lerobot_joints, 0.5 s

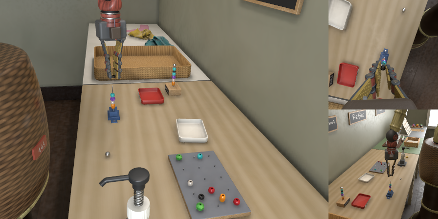R joints -61 24 33 101 -2 22 121, 272 439 185, 1 0 -100, -85 -53 -1, 13. Torso joints 410. Camera 471 -476 531, -1 88 -47, 100 4 5
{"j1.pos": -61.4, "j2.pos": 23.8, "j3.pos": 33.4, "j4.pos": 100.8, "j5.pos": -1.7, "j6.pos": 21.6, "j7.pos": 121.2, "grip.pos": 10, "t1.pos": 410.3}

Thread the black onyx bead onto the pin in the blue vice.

{"j1.pos": -62.2, "j2.pos": 24.5, "j3.pos": 33.4, "j4.pos": 100.1, "j5.pos": -0.3, "j6.pos": 21.5, "j7.pos": 116.6, "grip.pos": 0, "t1.pos": 410.3}
